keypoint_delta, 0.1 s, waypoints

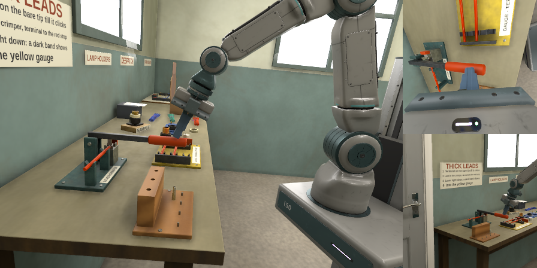R -50 190 695, -38 93 0, 93 37 2, 0. Base. Camera 312, 2 26 97, 100 -10 0

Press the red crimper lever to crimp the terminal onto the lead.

R496488501508505498508503498 B500500500
